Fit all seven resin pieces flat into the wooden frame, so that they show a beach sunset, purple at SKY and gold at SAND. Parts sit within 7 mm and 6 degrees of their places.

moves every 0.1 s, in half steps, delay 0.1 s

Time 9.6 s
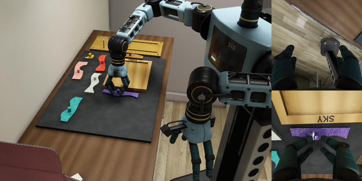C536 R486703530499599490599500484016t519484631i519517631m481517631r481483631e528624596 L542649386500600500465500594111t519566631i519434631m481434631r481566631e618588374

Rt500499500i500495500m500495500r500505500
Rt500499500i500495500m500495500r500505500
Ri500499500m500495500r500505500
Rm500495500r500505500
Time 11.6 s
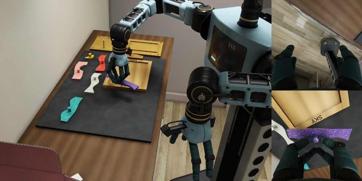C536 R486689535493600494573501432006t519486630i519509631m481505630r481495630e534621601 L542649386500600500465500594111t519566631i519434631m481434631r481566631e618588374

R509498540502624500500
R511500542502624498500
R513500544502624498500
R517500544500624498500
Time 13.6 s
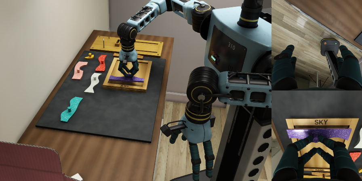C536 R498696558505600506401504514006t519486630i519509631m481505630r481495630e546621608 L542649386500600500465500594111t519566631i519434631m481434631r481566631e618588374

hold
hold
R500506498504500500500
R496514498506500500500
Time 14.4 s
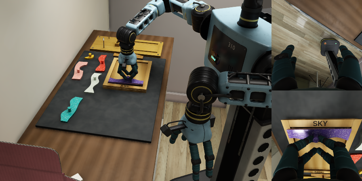C536 R497699557505599509401504514006t519486630i519509631m481505630r481495630e544622607 L542649386500600500465500594111t519566631i519434631m481434631r481566631e618588374

R498508500502500504500
R500508500502500508500
R504508496502500510500
R506506496
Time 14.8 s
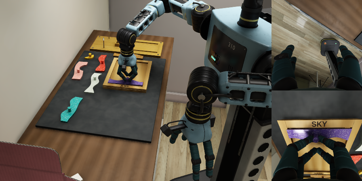C536 R497701557502599510401501514006t519486630i519509631m481505630r481495630e544622607 L542649386500600500465500594111t519566631i519434631m481434631r481566631e618588374

R506504498500500506500
R504502498
hold
hold
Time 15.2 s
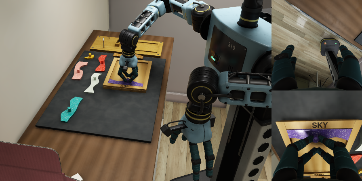C536 R497701557500600510401498514006t519486630i519509631m481505630r481495630e544622607 L542649386500600500465500594111t519566631i519434631m481434631r481566631e618588374

hold
R502498500t500505498i500491496m500492496r500508496
Rt501500500i500499500m500501500r500501500
R502496500t500498500i500502500m500502500r500498500
Rt500496500i500504500m500504500r500496500
R502492500t500489500i500512500m500514500r500485500
R502486502t500488501i500514500m500515501r500484501
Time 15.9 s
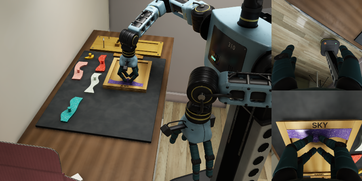C536 R497701557500600510401498514017t519481630i519514631m481511630r481489630e544622607 L542649386500600500465500594111t519566631i519434631m481434631r481566631e618588374

R500470502t500494501i500510500m500513501
R498456508500506500500t499500500
R488454522500520500500t500502500r500497500
R475460543500538498500r500498500
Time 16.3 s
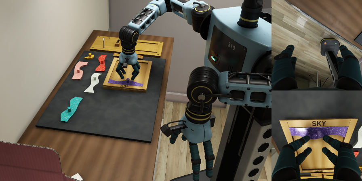C536 R497696558500600510401498517032t518475631i519524631m481523631r481477631e546621608 L542649386500600500465500594111t519566631i519434631m481434631r481566631e618588374

R456474571500564498500
R440486597500588498500m500501500
R426494616500606498500
R417498628500618500500
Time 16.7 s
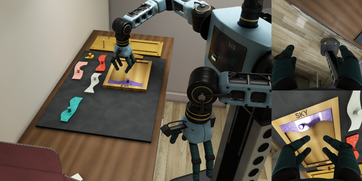C536 R489693571505600508416500554032t519476631i519524631m481524631r481476631e547621609 L542649386500600500465500594111t519566631i519434631m481434631r481566631e618588374

R411498632500622500500
R409498628502622500500
R416500618502614500500
R424502602502600500500
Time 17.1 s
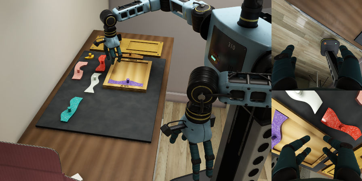C536 R474692590511599503466501594032t519476631i519524631m481524631r481476631e542622606 L542648386500600500465500594111t519566631i519434631m481434631r481566631e618588374

R442508577502574502500
R461516551502550502500
R479526528502528502500
R492532512
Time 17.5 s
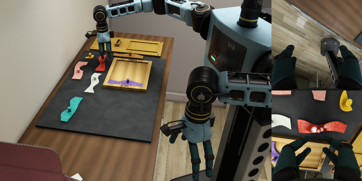C536 R466695601511599499500501600032t519476631i519524631m481524631r481476631e536624602 L542648386500600500465500594111t519566631i519434631m481434631r481566631e618588374

R500528504502504502500
R502520500
hold
hold
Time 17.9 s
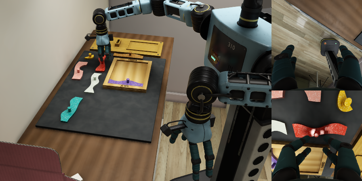C536 R466699601511599500502500600032t519476631i519524631m481524631r481476631e535625601 L542648386500600500465500594111t519566631i519434631m481434631r481566631e618588374

hold
R502500500
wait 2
R502510498t500505500i500495500m500495500r500505500
R502520498
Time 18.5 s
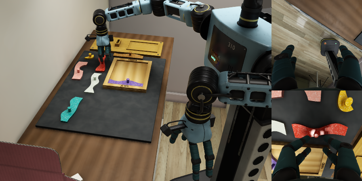C536 R466699601510599500502500600030t519477631i519524631m481524631r481477631e535625601 L542648386500600500465500594111t519566631i519434631m481434631r481566631e618588374

R502528498t500505500i500495500m500495500r500505500
R502530498t500505500i500495500m500495500r500505500
R502524500t500505500i500495500m500495500r500505500e492500494
R502514500t500505500i500495500m500495500r500505500
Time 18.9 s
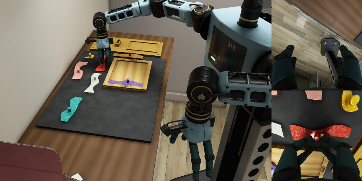C536 R466704601511599500502500600017t519484631i519517631m481517631r481483631e534626600 L542649386500600500465500594111t519566631i519434631m481434631r481566631e618588374

Rt500505500i500495500m500495500r500505500
R502500500t500505500i500495500m500495500r500505500
Rt500505500i500495500m500495500r500505500
Rt500500499i500500499m500495500r500505500
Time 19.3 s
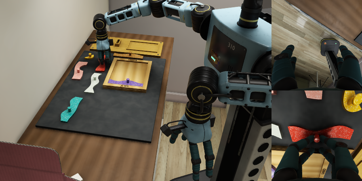C536 R466705601510599500502500600009t519488632i519514632m481512631r481488631e533626600 L542648386500600500465500594111t519566631i519434631m481434631r481566631e618589374

Ri500500499m500495500r500505500
Rt500499499m500495500r500505500
Rt500501500i500499500m500499500r500501500
Rt500505499i500492498m500494497r500506497
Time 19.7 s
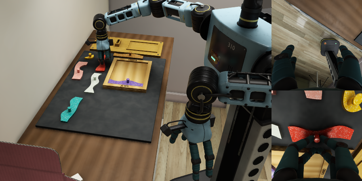C536 R466705601510599500502500600010t519487631i519514631m481508631r481493631e533626600 L542648386500600500465500594111t519566631i519434631m481434631r481566631e618589374

R502494498t500510496i500485494m500487493r500512493
R502486498t500512495i500482492m500484491r500516491
R504468498
R506448498500496500500i500483492m500485492
R514430490500488500500
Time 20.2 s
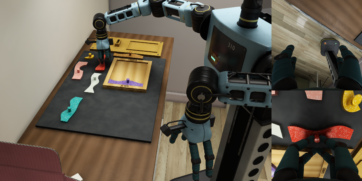C536 R466702601510599500502500600006t519489630i519512631m481506630r481495630e534625601 L542648386500600500465500594111t519566631i519434631m481434631r481566631e618589374

R526422479500474500500
R547432459498448502500
R569448439498424502500
R588470420496402502500
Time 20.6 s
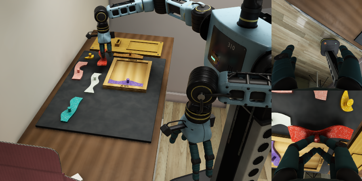C536 R470692597509600501485500599006t519489630i519512631m481506630r481495630e541622606 L542648386500600500465500594111t519566631i519434631m481434631r481566631e618589374

R598484406496388500500
R602494398494378500500
R602498394494376498500
R596502396494380498500
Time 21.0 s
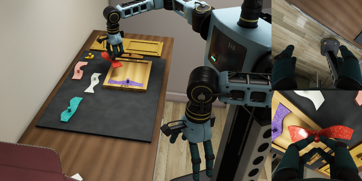C536 R484689583506600505433501574006t519489630i519512631m481506630r481495630e551620610 L542648386500600500465500594111t519566631i519434631m481434631r481566631e618589374

R588504404494390496500
R570514421494412496500
R551522441496436496500
R533532463496462496500
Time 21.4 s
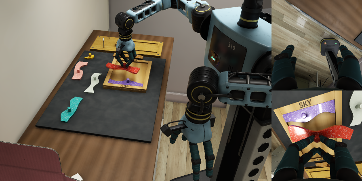C536 R497690569504600506403503526006t519489630i519512631m481506630r481495630e554619611 L542648386500600500465500594111t519566631i519434631m481434631r481566631e618588374

R518536480498480498500
R508532492
R504522498
hold
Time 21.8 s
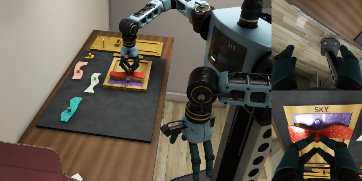C536 R500695566505600506401504514006t519489630i519512631m481506630r481495630e553619611 L542649386500600500465500594111t519566631i519434631m481434631r481566631e618589374

hold
hold
hold
R502508500502500500500
R504514500
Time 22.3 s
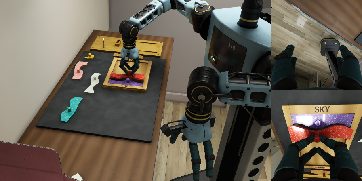C536 R500696566505600505401504514006t519489630i519512631m481506630r481495630e552619611 L542649386500600500465500594111t519566631i519434631m481434631r481566631e618589374

R504520500504500502500
R504518500502500502500
R500514502
R496510502
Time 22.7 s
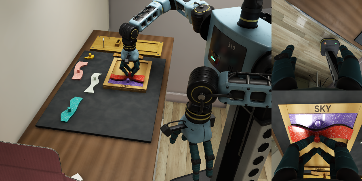C536 R500699566504600507401503514006t519489630i519512631m481506630r481495630e551620610 L542649386500600500465500594111t519566631i519434631m481434631r481566631e618589374

R498508500500500504500
R500508498500500506500
R504508496502500508500
R506506496502500508500
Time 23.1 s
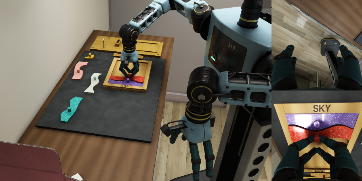C536 R499701566503600507401502514006t519489630i519512631m481506630r481495630e551620610 L542649386500600500465500594111t519566631i519434631m481434631r481566631e618589374

hold
R504502498
hold
hold
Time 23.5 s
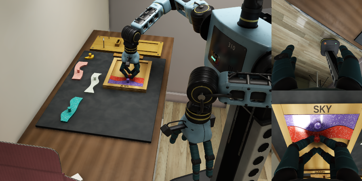C536 R500702565500600508401499514006t519489630i519512631m481506630r481495630e552620611 L542649386500600500465500594111t519566631i519434631m481434631r481566631e618589374

Rt500508497i500487494m500489494r500511494
R502498500t500503499i500495498m500496498r500504498
Rt500499500i500501500m500501500r500499500
R502496500t500497500i500503500m500503500r500497500
R502492500t500495500i500505500m500505500r500495500
R502486500t500486500i500513500m500515501r500485501
R500472500t500489500i500510500m500515501r500485501
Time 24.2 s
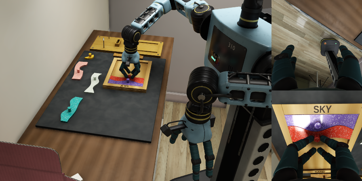C536 R500701565500600508401499514019t519483631i519518631m481512631r481488630e552620611 L542649386500600500465500594111t519566631i519434631m481434631r481566631e618589374

R496458500498502500500t500493500i500506500
R478454504492512502500m500506500r500494500
R458460507486522504500r500497500
R426472514476538505500
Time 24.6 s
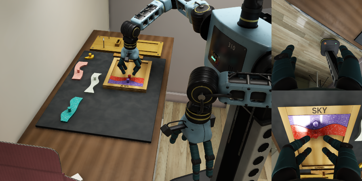C536 R496694566499600503402498521032t519476631i519525631m481523631r481477631e553619611 L542648386500600500465500594111t519566631i519434631m481434631r481566631e618589374

R400482518468550509500m500501500
R377488523462562515500
R365490525460568521500
R361492527459572525500
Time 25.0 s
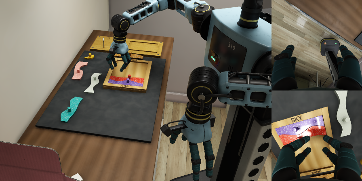C536 R480692568493599487412499547032t519476631i519525631m481524631r481476631e550620610 L542649386500600500465500594111t519566631i519434631m481434631r481566631e618589374

R361492527461574529500
R363492529465574533500
R365492529469574537500
R369494527473574541500
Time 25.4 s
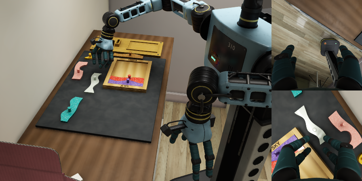C536 R457691572470592476437500577032t519476631i519525631m481524631r481476631e545622607 L542648386500600500465500594111t519566631i519434631m481434631r481566631e618589374

R373494525475572543500
R386496522481566542500e466510481
R400498518485558540500e462510479
R426506512491544530500e466508479
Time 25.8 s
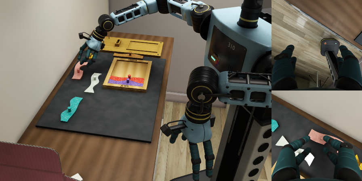C536 R438691576444581482469500595032t519476631i519525631m481524631r481476631e539623605 L542648386500600500465500594111t519566631i519434631m481434631r481566631e618588374

R450516507494530522500
R474524503
R490532500
R498528500
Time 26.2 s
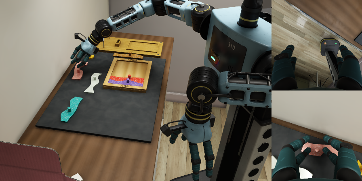C536 R431694577435575487481501598032t519476631i519525631m481524631r481476631e536625602 L542649386500600500465500594111t519566631i519434631m481434631r481566631e618588374

R502520498
hold
R504504500
hold
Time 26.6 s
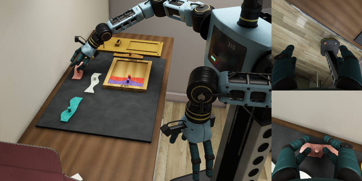C536 R431697577435575487482501598032t519476631i519525631m481524631r481476631e535626602 L542648386500600500465500594111t519566631i519434631m481434631r481566631e618588374

hold
R502498500
hold
R502500500t500504500i500495500m500495500r500505500
R502508500
R502520500t500504500i500495500m500495500r500505500
